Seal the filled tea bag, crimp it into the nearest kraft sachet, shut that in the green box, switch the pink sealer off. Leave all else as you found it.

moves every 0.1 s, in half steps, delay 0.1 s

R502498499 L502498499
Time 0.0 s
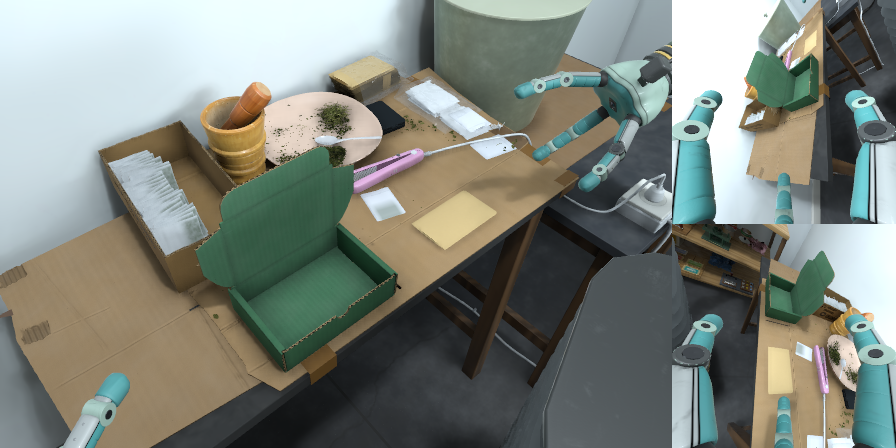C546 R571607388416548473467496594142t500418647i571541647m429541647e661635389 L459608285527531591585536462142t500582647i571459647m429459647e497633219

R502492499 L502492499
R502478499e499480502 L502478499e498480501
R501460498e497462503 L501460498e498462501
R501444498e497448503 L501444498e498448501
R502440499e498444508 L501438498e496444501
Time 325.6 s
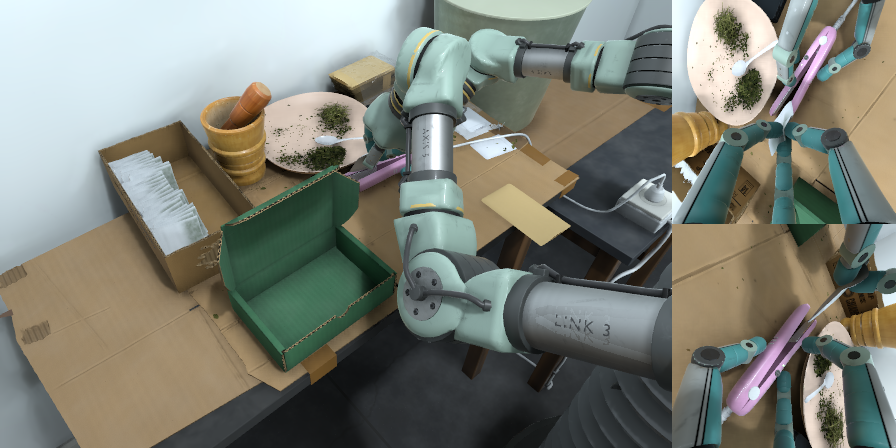C546 R525650434432561460429461559047t500468646i527516646m473516647e615594411 L514632414476588540597524506002t500509645i508495644m493496644e530610327

hold
hold
hold
hold
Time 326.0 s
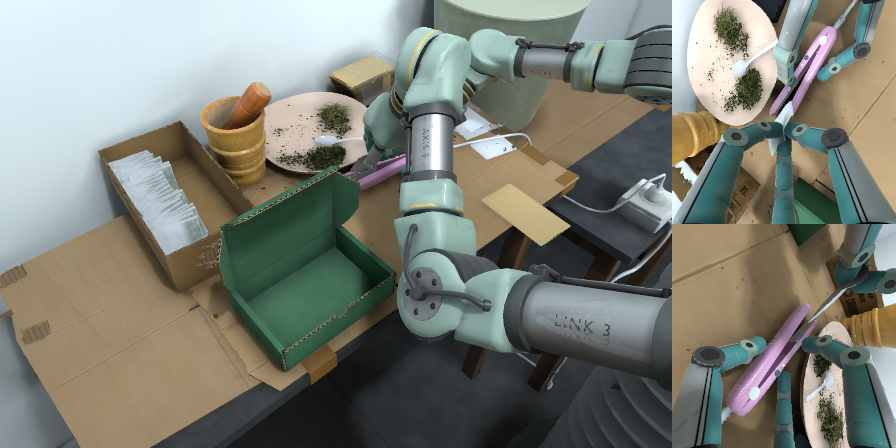C546 R525650434432561460429461559047t500468646i527516646m473516647e615594411 L514632414476588540597524506002t500509645i508495644m493496644e530610327

hold
hold
hold
hold
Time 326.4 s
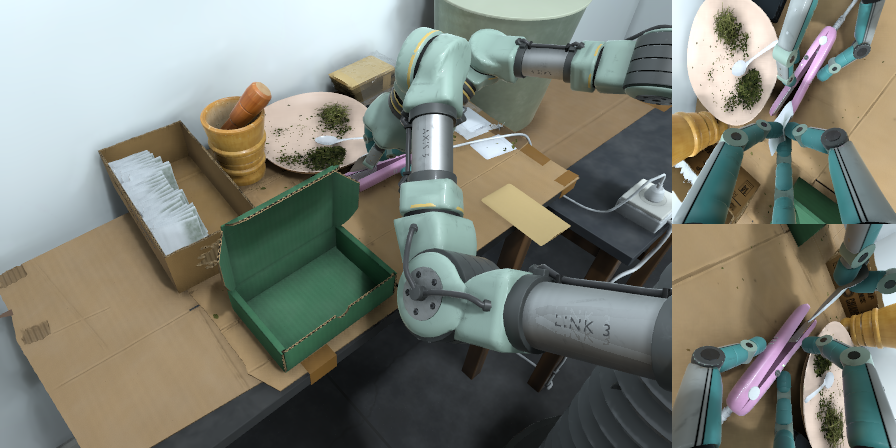C546 R525650434432561460429461559047t500468646i527516646m473516647e615594411 L514632414476588540597524506002t500509645i508495644m493496644e530610327

hold
hold
hold
hold
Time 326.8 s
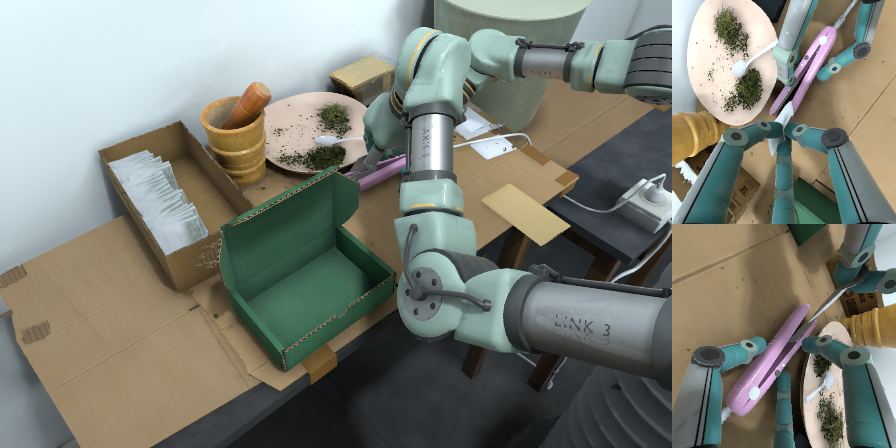C546 R525650434432561460429461559047t500468646i527516646m473516647e615594411 L514632414476588540597524506002t500509645i508495644m493496644e530610327

hold
hold
hold
hold
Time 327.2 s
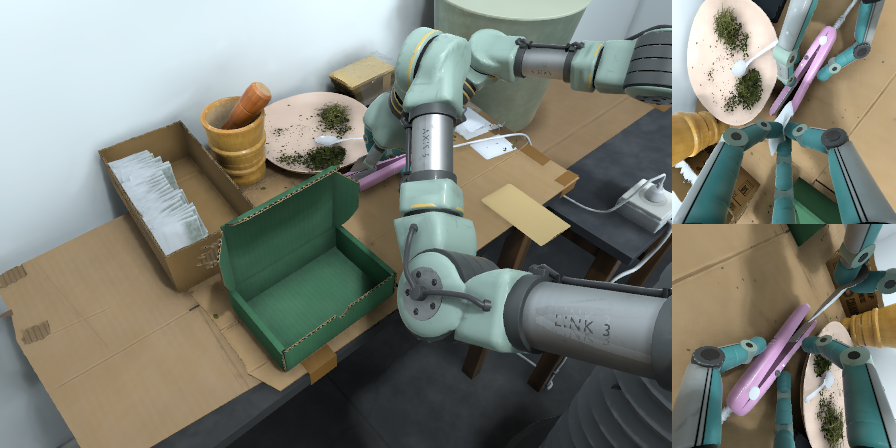C546 R525650434432561460429461559047t500468646i527516646m473516647e615594411 L514632414476588540597524506002t500509645i508495644m493496644e530610327

hold
hold
hold
hold
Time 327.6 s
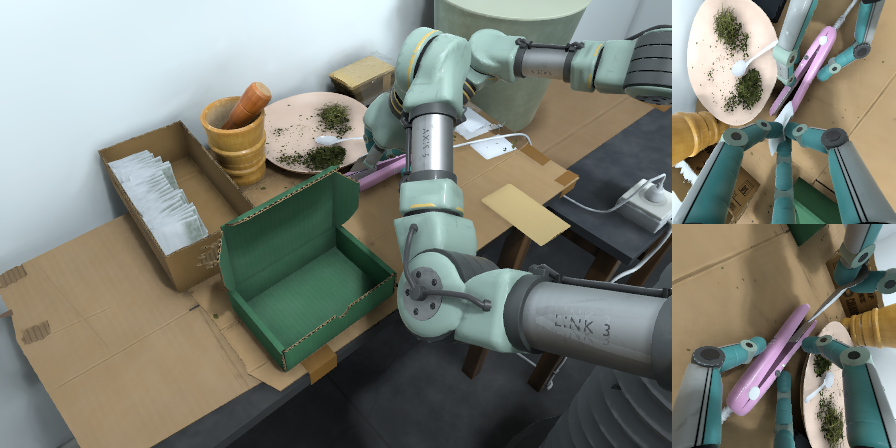C546 R525650434432561460429461559047t500468646i527516646m473516647e615594411 L514632414476588540597524506002t500509645i508495644m493496644e530610327

hold
hold
hold
hold
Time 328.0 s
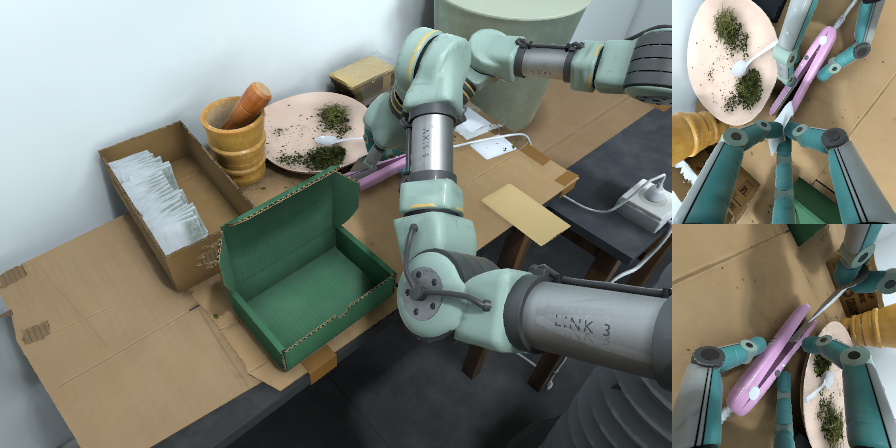C546 R525650434432561460429461559047t500468646i527516646m473516647e615594411 L514632414476588540597524506002t500509645i508495644m493496644e530610327

hold
hold
hold
hold
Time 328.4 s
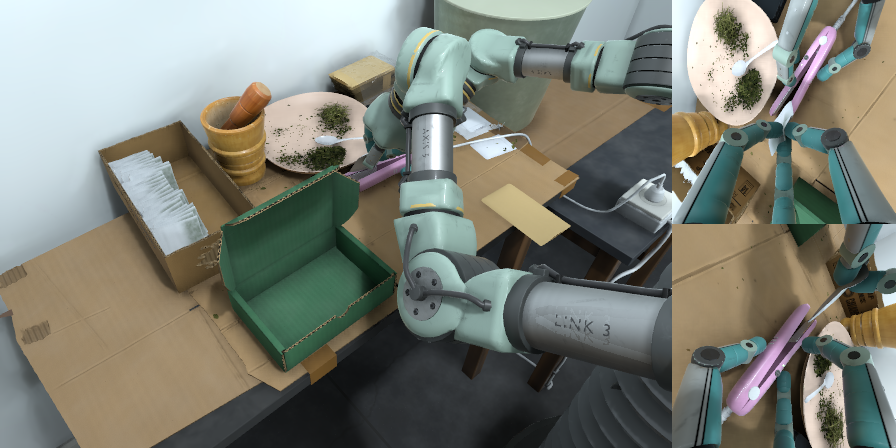C546 R525650434432561460429461559047t500468646i527516646m473516647e615594411 L514632414476588540597524506002t500509645i508495644m493496644e530610327

hold
hold
hold
hold
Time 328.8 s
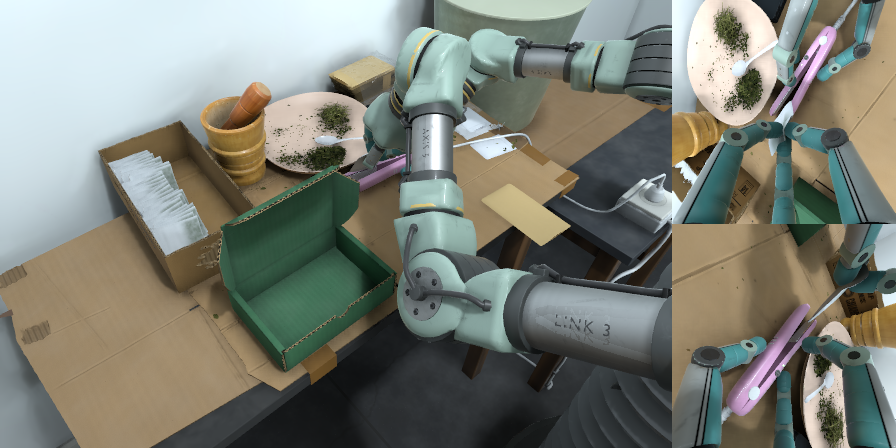C546 R525650434432561460429461559047t500468646i527516646m473516647e615594411 L514632414476588540597524506002t500509645i508495644m493496644e530610327

hold
hold
hold
hold
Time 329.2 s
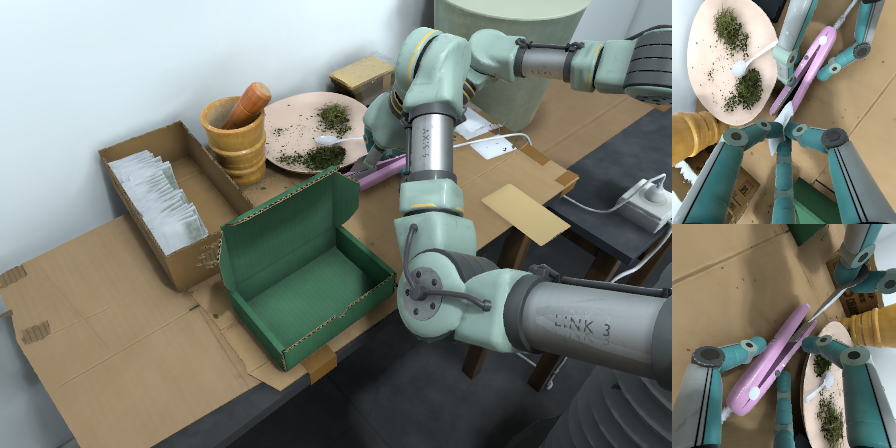C546 R525650434432561460429461559047t500468646i527516646m473516647e615594411 L514632414476588540597524506002t500509645i508495644m493496644e530610327

hold
hold
hold
hold
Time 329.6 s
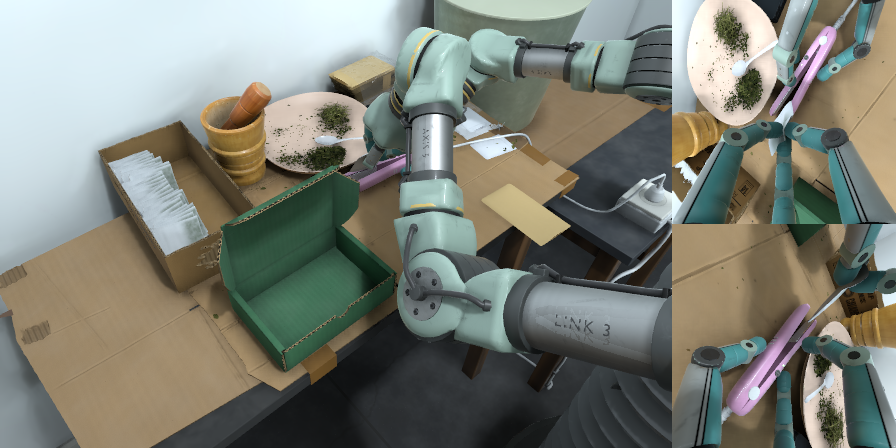C546 R525650434432561460429461559047t500468646i527516646m473516647e615594411 L514632414476588540597524506002t500509645i508495644m493496644e530610327

hold
hold
hold
hold
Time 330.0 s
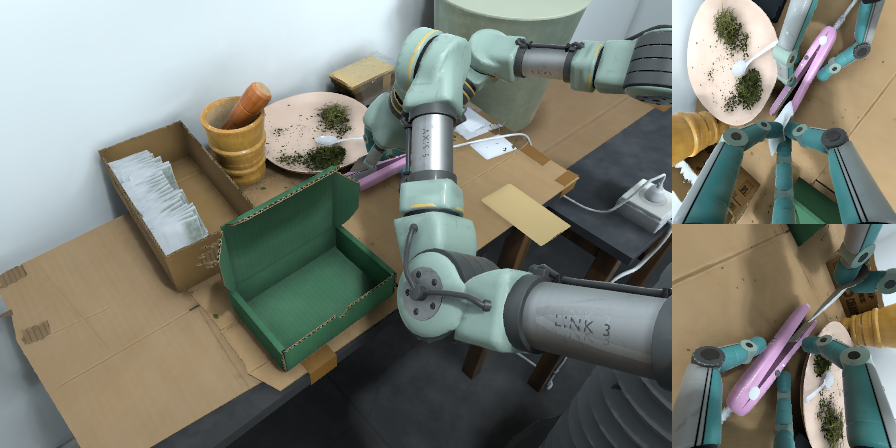C546 R525650434432561460429461559047t500468646i527516646m473516647e615594411 L514632414476588540597524506002t500509645i508495644m493496644e530610327

hold
hold
hold
hold
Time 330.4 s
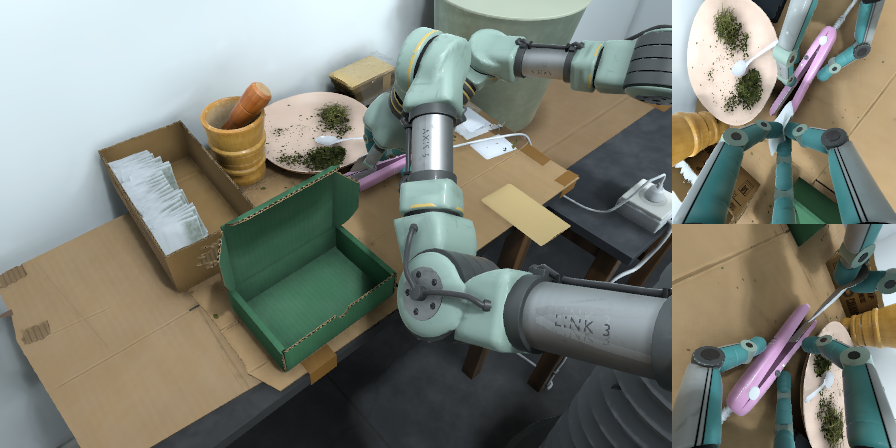C546 R525650434432561460429461559047t500468646i527516646m473516647e615594411 L514632414476588540597524506002t500509645i508495644m493496644e530610327

hold
hold
hold
hold
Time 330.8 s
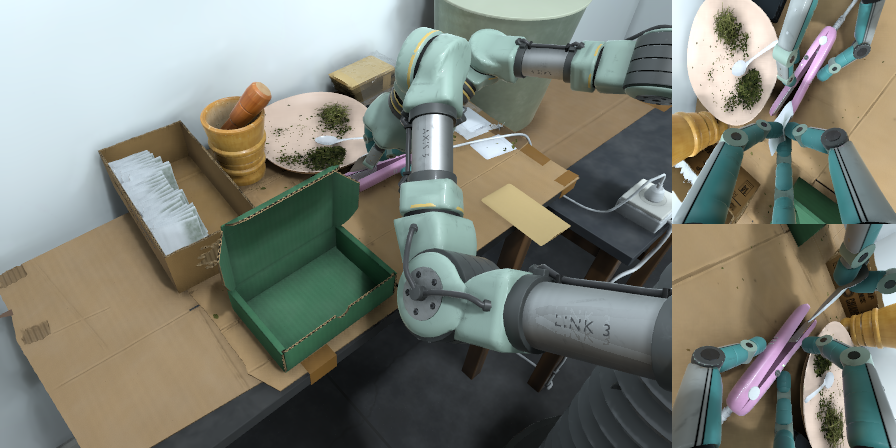C546 R525650434432561460429461559047t500468646i527516646m473516647e615594411 L514632414476588540597524506002t500509645i508495644m493496644e530610327

hold
hold
hold
L499498504497498495500
